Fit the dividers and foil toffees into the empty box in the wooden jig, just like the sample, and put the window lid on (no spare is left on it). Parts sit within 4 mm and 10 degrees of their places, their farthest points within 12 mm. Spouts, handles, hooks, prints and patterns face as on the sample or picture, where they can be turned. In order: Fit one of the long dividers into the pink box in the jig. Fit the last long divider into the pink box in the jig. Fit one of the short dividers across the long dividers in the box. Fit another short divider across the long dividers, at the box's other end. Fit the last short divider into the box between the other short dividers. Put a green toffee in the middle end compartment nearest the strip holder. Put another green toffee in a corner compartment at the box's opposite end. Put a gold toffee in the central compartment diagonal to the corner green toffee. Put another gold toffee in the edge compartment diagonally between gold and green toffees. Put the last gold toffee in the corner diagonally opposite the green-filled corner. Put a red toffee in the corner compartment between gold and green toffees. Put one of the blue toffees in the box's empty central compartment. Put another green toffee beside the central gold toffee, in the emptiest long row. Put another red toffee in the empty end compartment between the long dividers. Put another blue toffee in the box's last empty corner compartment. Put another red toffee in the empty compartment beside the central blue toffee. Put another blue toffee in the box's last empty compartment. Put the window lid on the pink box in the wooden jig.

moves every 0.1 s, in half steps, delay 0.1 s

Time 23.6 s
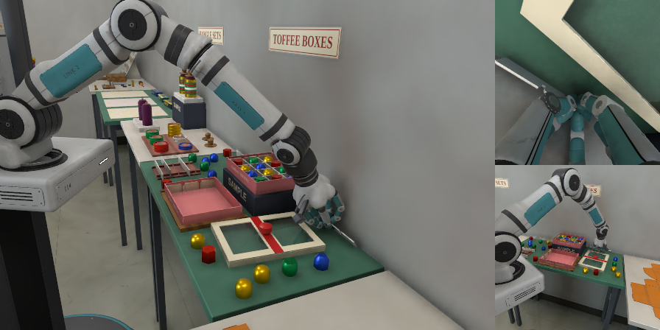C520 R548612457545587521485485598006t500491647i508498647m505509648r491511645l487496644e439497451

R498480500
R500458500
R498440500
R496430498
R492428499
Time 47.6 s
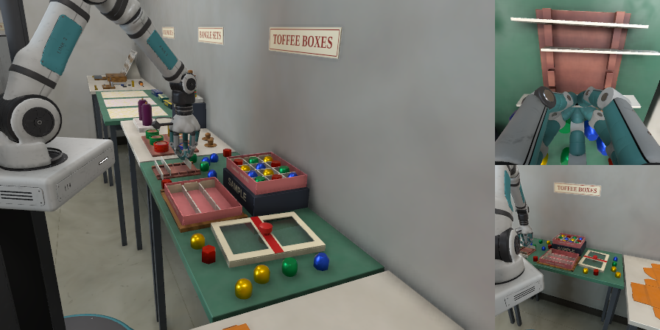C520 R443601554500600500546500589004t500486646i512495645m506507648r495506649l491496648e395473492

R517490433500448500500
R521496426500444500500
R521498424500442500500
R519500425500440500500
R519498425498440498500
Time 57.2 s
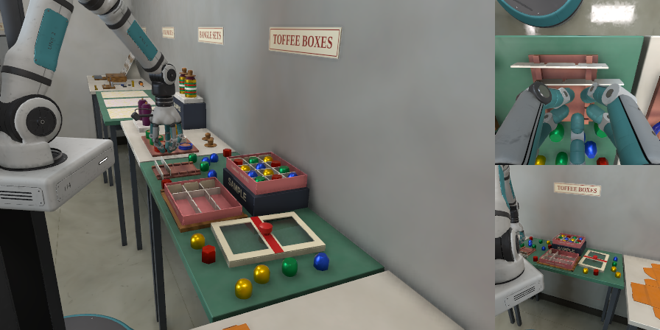C520 R427596555500600500551500586024t500480646i519494647m512516646r488516647l481494646e386468488

R498508498
R498520498
R498534500
R498542500
R498542498
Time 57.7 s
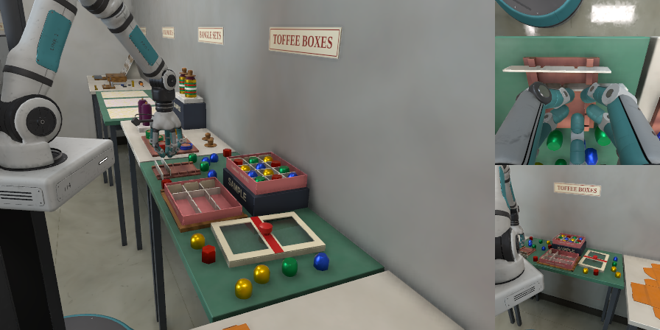C520 R426602555500600500551500586024t500480646i519494647m512516646r488516647l481494646e387469490

R500534496
R500522498
R500512498
hold
hold
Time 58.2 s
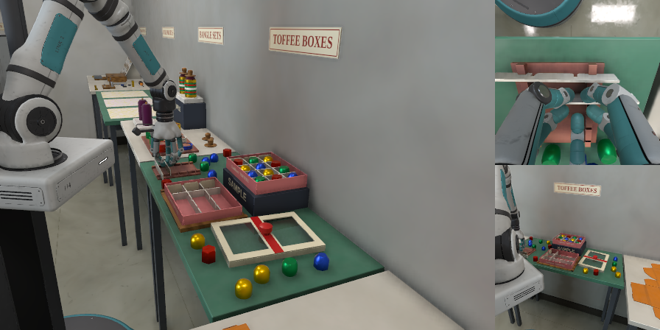C520 R426609555500600500551500586024t500480646i519494647m512516646r488516647l481494646e390472495

R498498498t500502500i498500500m499499500r501498500l501500500
Rt500505500i495501500m498496500r503496500l504501500
Rr503496500
Rt500505500i495502500m497496500r504495500l504502500
Rt500505500i495502500m497496500r504495500l505502500
Rt500500499i499500500m497496500r504495500
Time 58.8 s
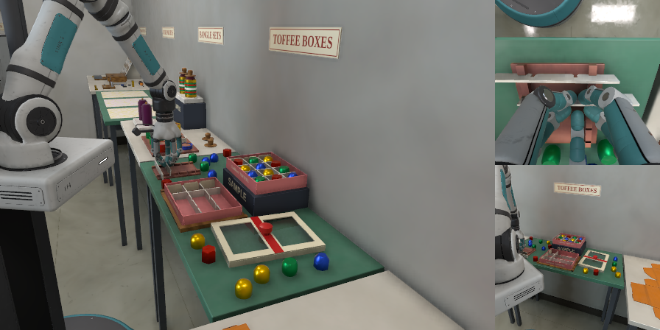C520 R426609555500600500551500586015t500485647i515495647m509513647r491512647l484495647e390472495

Rt500499499m497495499r504495499l506501499
Rm497494499r504494500l506501499
Rm496494499r505494501l506501499
Rm496494499l506502499
Rm494493501l508503501
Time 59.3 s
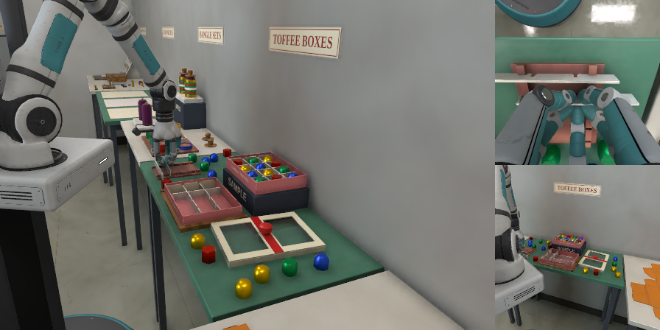C520 R426609555500600500551500586009t500483647i515494647m508510648r495507650l488496648e390472495

Rm494493500l509503501
Rt500504498i493504496m493492493r506491494l508503494
Rt500508496i487506493m491488488r511486490l514505488
hold
Ri489505494m491489490
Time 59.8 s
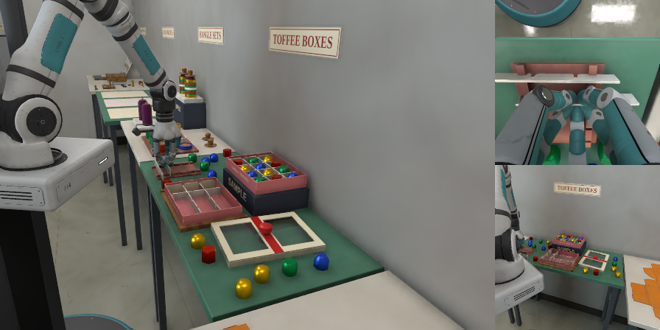C520 R426609555500600500551500586005t500484646i513494647m507507649r495506650l490495649e390472495

hold
Ri490505494r510487491
Rt500507497i489505494l514506491
R500496498i489505493m490488490r510487490
R500488498r510486490l515506490
R500478496500498500500t500507496i489506493m490487490
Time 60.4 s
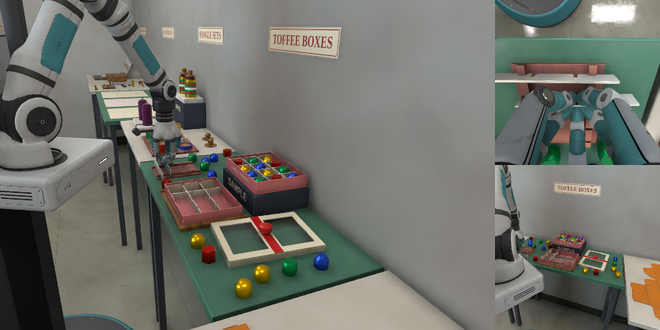C520 R426609555500600500551500586004t500486646i512495646m506508648r496505650l490496648e390472495

R505460490500494500500r511486490
R510448477500488500500m490487490
R523458452500474500500t500507496i488505493m490486489r511485489l516506489
R535476429500462500500m489486489
R544490417500454500500t500508495i487506492m489485488r512484488l517506488
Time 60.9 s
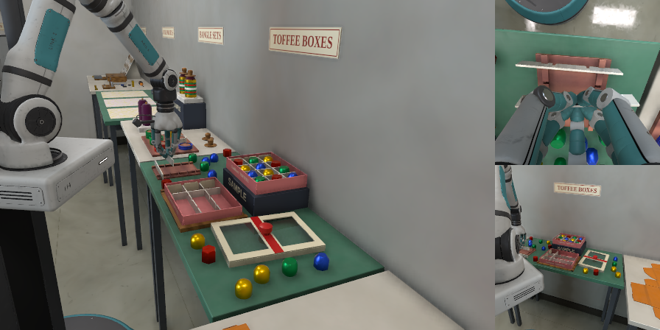C520 R428600551500600500544500590004t500486645i512495646m506508648r496505650l490496648e387468487

R548496411500450500500
R548500407500450498500t500508496
R548500405498448498500
R550498406498448498500
R550498406498448500500
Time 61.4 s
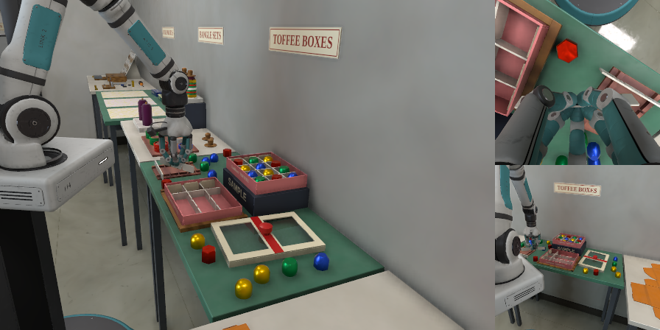C520 R442599525500600501496499600003t500486645i512495646m506508648r496505649l490496647e387465476

R548498407500448500500
R550498406500448498500
R550500406498448498500
R548500407498448498500
R548500407500448498500
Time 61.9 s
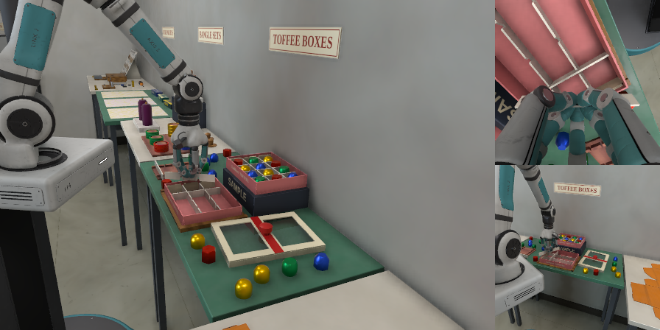C520 R456598500500600501449499586003t500486645i512495646m506508648r496505649l490496648e390464468

R548498409500448498500
R544498417498454498500
R535498431498462498500
R523500456498476498500
R510500477498488500500
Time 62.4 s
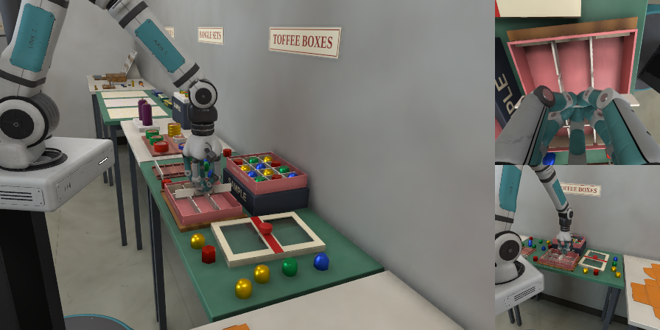C520 R468599477500600501417499556003t500486645i512495646m506508648r496505649l490496648e395465463

R501500490498494500500
hold
hold
hold
hold
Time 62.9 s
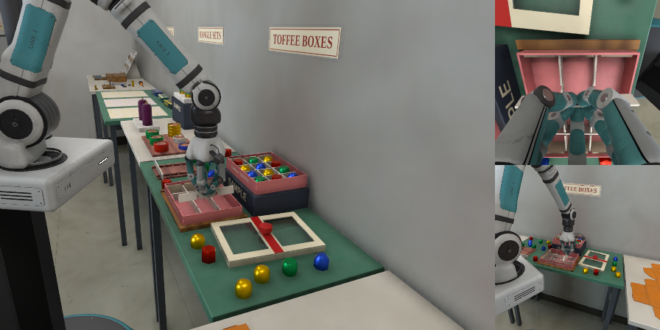C520 R469599474500600500414500551003t500486645i512495646m506508648r496505649l490496648e397466462

R498498500
hold
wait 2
R498504496510500499500
R498508496516500499500
R498510496512500499500
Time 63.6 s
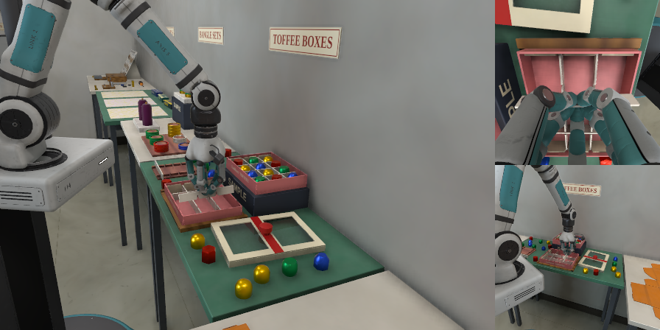C520 R469599475500600503414499551003t500486645i512495646m506508648r496505649l490496648e397466462

R496510498
R496510498
R496506496
R496506496
R496506498
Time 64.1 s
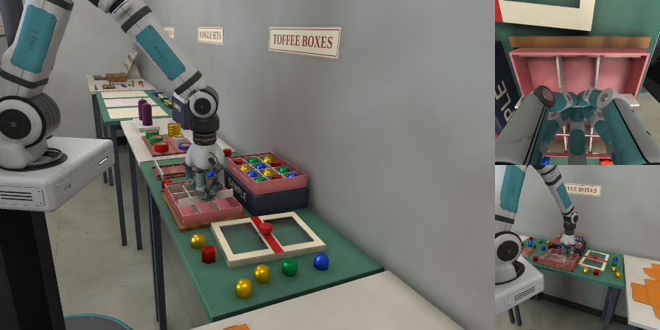C520 R469602474500600508414496551003t500486645i512495646m506508648r496505649l490496648e399467461

R498506498
R500508498500500502500
R500510498498500506500
R502510500496500506500
R500510500496500504500
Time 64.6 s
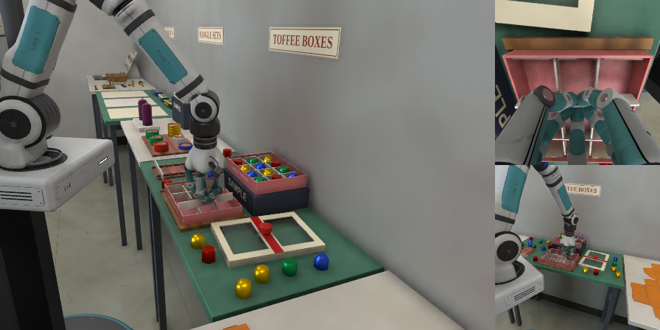C520 R469605474499600508414495551003t500486645i512495646m506508648r496505649l490496648e401468461

R498510498
R498510498
R498510498
R498508498
Rt500506497i491505495m491489492r509488492l513505492
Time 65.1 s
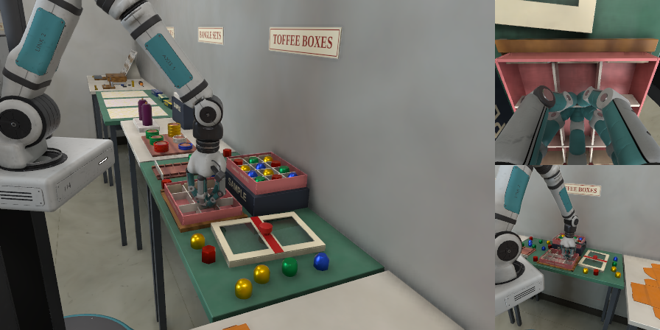C520 R469608474496600506414494551003t500486645i512495646m506508648r496505649l490496647e405469462

Rt500502499i497502499m497496498r503496498l505502498
Rt500499500i501500500m501500500r500500499l500500499
Rm501500500r500501498l500500499
Rm501500499r500501497l500500499
R498500500t500499499i501500499m501500499l500500499
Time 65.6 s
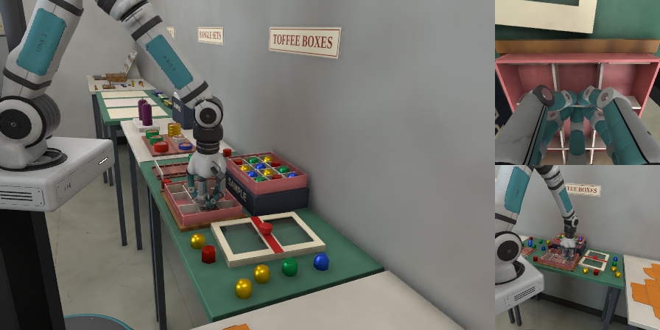C520 R469608474496600506414494551007t500484646i513494646m507509649r494507650l488496648e405469462

Rt500497499i503500499m502502499r499502498l498499499
R498498498t500494500i506499500m503504499r497504499l495498499
Rt500493501i507499501m504506499r496506499l494498499
Rt500496501i505500501r495507499
Rt500499501i501501501m502503500l498499500
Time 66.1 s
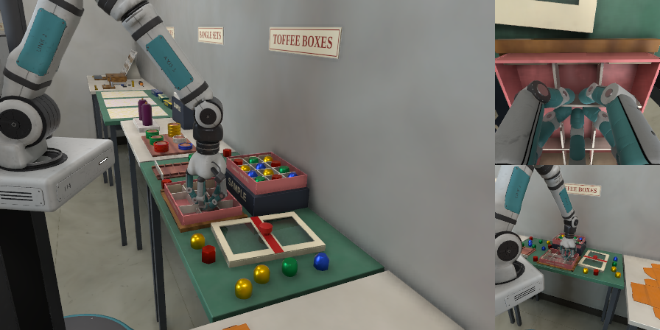C520 R469609474496600506414494551017t500479645i518493646m510513647r492510647l484495647e405469462

Rt500502501i498501501r498503500
Rt500503501l499500501
hold
Rt500502500
hold
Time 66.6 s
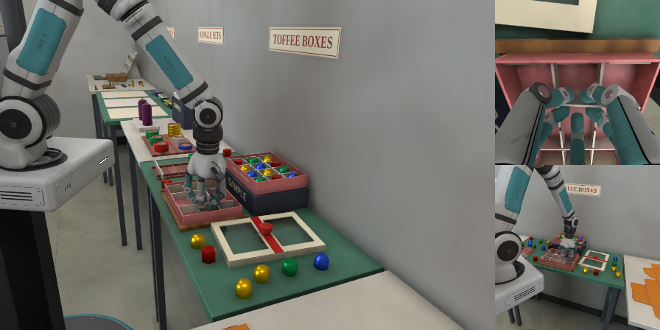C520 R469609474496600506414494551022t500480647i518494647m511515647r489515647l483494647e405469462

R498492498
R498482498
R500478496
R501482492496500496500
R503490490494500494500
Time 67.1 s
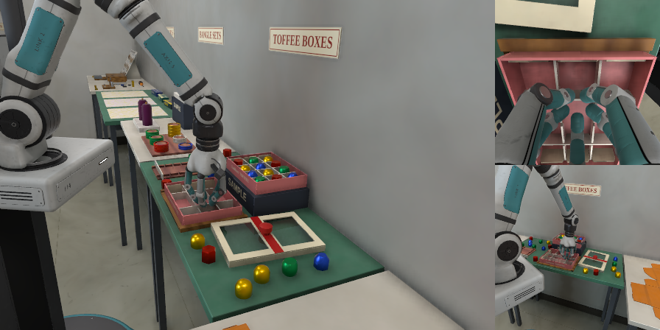C520 R469606474496600506414494551022t500481647i518494647m511515647r489515647l482494647e403468462

R501500488492500495500
R501506490494500494500
R500510496
R498510498
R498508498
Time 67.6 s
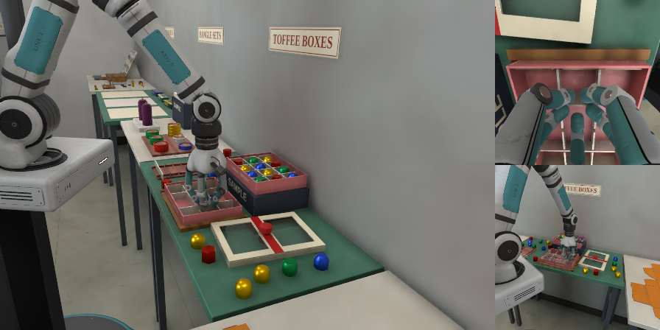C520 R470606472500600500414500551022t500481647i518494647m511515647r489515647l482494647e402468462

R498504498
hold
hold
R494494502500502500500
R489480511500508500500t500499500i501500500m501501500r500501500l499500500
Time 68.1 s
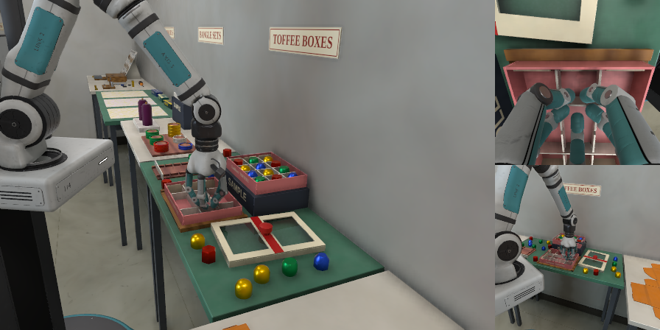C520 R470607472500600500414500551022t500481647i518494647m511515647r489515647l482494647e403468462

R476458532500520500500
R462444553500534500500
R451454570500544500500
R445474578502550502500
R444488584502554502500
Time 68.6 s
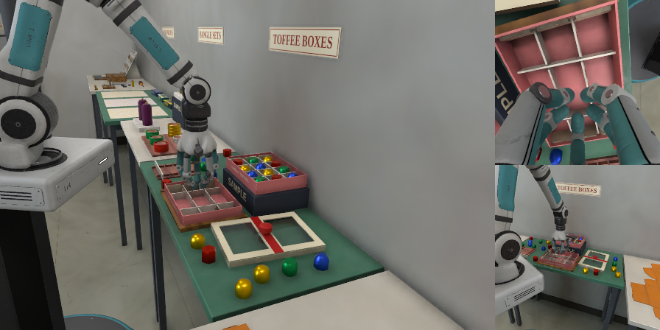C520 R461597486501600500432501573024t500480647i519494647m512516647r489516647l481494647e391464464

R442496584502554500500
R442498584502554500500
R442500584502554502500
R442500586502556502500
R442500586502556502500
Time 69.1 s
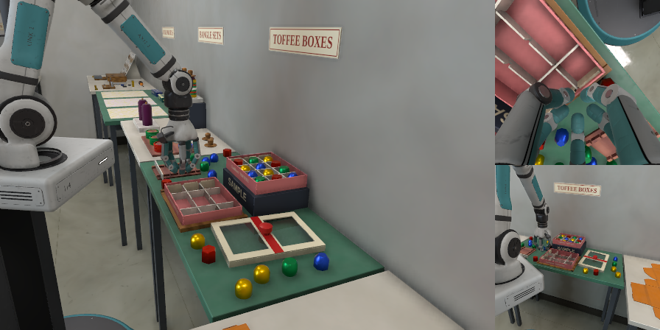C520 R446596509500600500477500597024t500480647i519494647m512516647r489516647l481494647e384463468

R444498586502554500500
R444498586502554500500
R444498586502554502500
R443500582502552502500
R449500574502548502500
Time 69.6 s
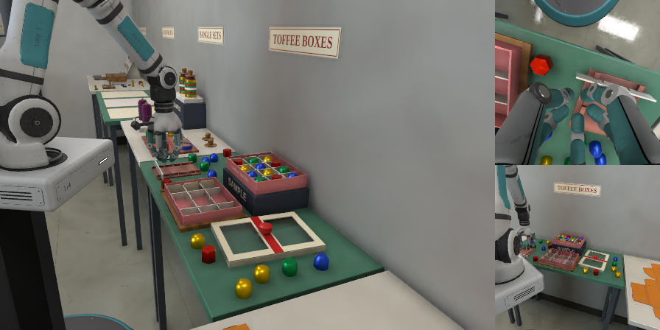C520 R430596533501600500528500596024t500480647i519494647m512516647r489516647l481494647e382464474

R458498561502540502500
R475498540502526502500
R487500521502512500500
R496500506500504500500
hold
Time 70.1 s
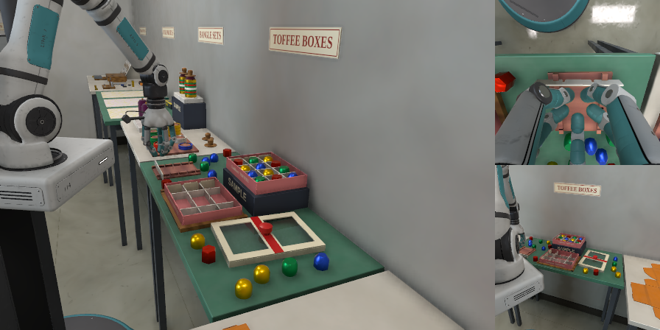C520 R422596545501600500552500586024t500480647i519494647m512516647r489516647l481494647e382465480

R500498498
hold
R498502498
R498514498
R500528498
R500540498
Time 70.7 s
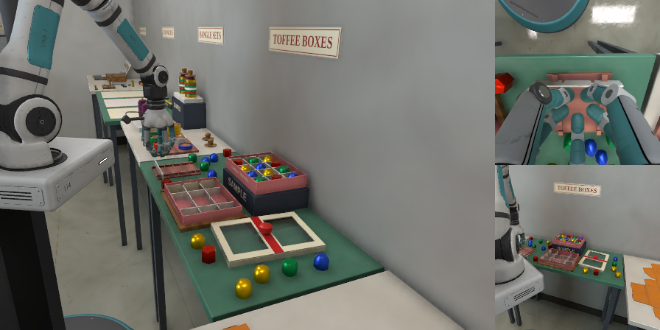C520 R422598545500600500552500586024t500480647i519494647m512516647r489516647l481494647e382465482

R500544498
R498538498
R498528498
R500516498
R500506498
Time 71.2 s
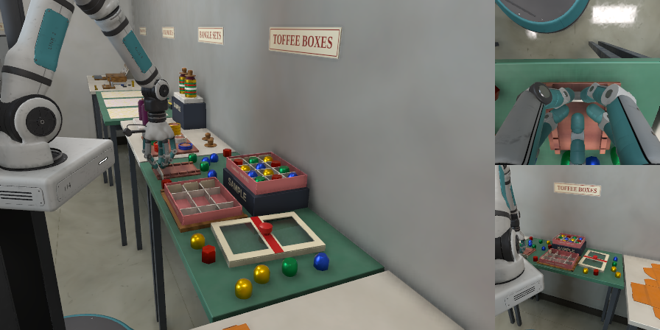C520 R422608545500600500552500586024t500480647i519494647m512516647r489516647l481494647e386468488

hold
hold
Rt500504500i495501500m498497500r502497500l504501500
Rt500505500i494502500m497496500r503496500l505502500
R500500498t500505500m497496500r503496500l505502500
Rt500505500i493502499m496495500r503495500l506502500
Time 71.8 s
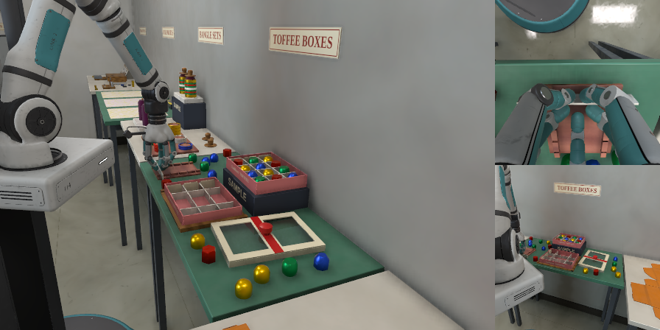C520 R422609545500600500552500586019t500483647i516495648m511515647r490515647l483495647e387469489

Rt500505500i498501499m496495500r503495500l506502500
Rt500500499m496495499r503495500l507501499
Rm496493499r504495500l508501499
Rt500499499m496493500r504494500l510502501
Rm495492501r505493501
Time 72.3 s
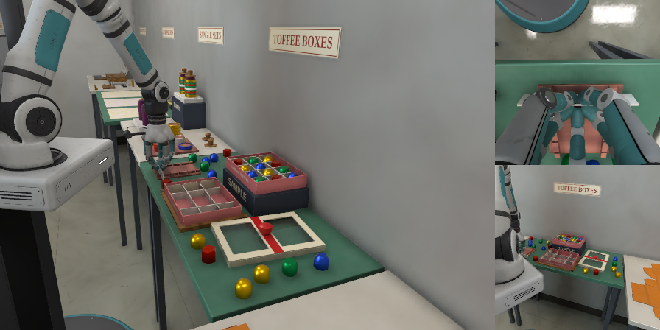C520 R422609545500600500552500586010t500485647i514495648m507511648r493509648l488497649e387469489

Rt500503499i495502497m495492498r505493498l509503496
Rt500507496i489504494m493490490r507490490l513504488
Rt500511494i484506490m489486485r510486485l518506484
R498498498t500512494i484507490m489486485r511486486l519507484
Ri485507491
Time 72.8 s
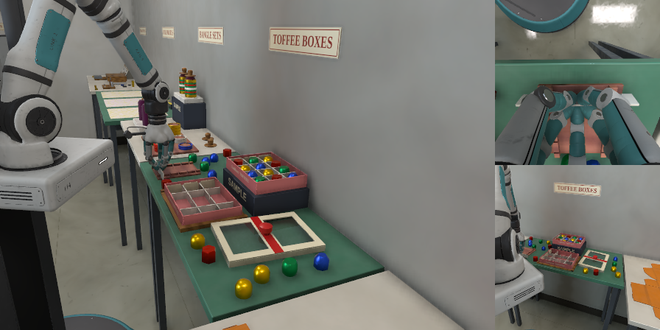C520 R422609545500600500552500586005t500486646i512495646m506508648r495507648l491496649e387469489

Rr510486489l519506488
Rt500509495i486506492
Rl519505488
R500494500
R500484498
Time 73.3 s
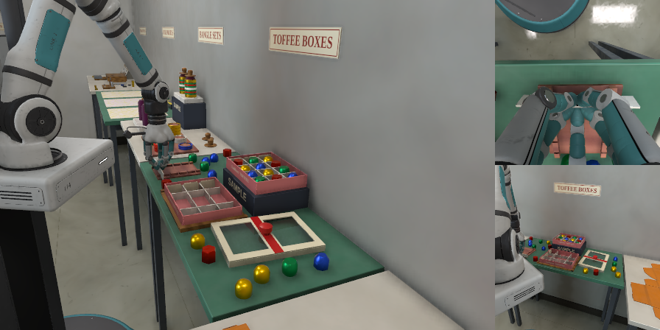C520 R422609545500600500552500586004t500487646i511495646m506508647r495507647l490497648e387469489

R502468494500504500500
R507450485500510500500
R520450469500522500500
R534466448500536500500
R546484433500548500500i487506492m489485488l519504488
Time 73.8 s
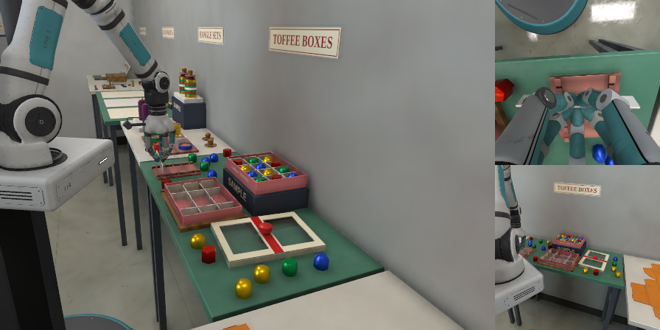C520 R424600542500600500559500581004t500487646i511495646m506508647r495507647l490497648e383466481

R553496424500556500500
R557498420500558500500
R555500418500558500500
R555500420500558500500
R555498420498558500500
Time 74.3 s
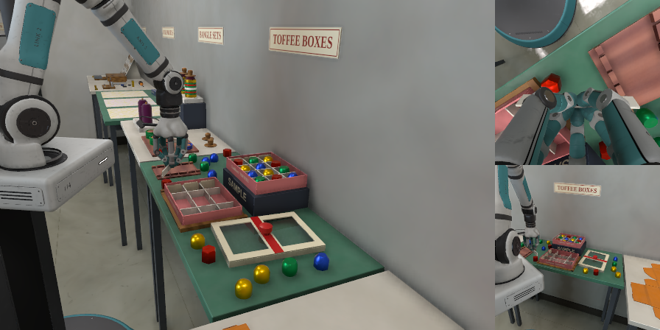C520 R437598524500600501588500547004t500487646i511496646m506508647r495507647l490497648e385464473

R555498420498558498500i488507493m488484487
R555498420498558498500
R555498418498558500500
R555500418498558500500m490485489l519503488
R551500426498554498500
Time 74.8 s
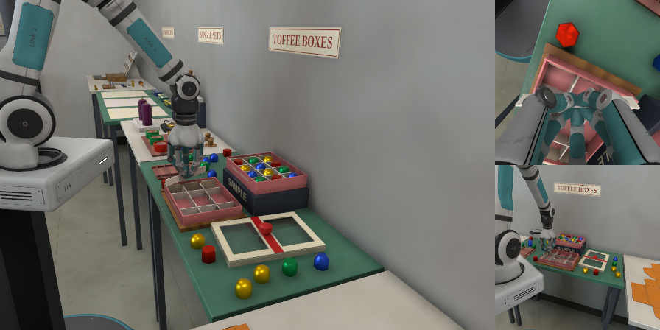C520 R454598500499600501599501487004t500487646i511496646m505508647r495506647l490497648e389464468

R544498435498548498500
R533498452500536498500
R518500471500520498500
R505500488498508500500
R500500496t499509495m489485488
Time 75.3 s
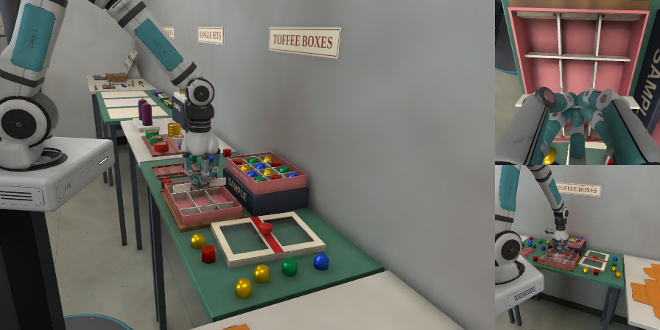C520 R465598485500600501587500450004t500487646i511496646m506508648r495506647l490497648e394465465

hold
hold
hold
R498502500497498492500
R496508500493496484500
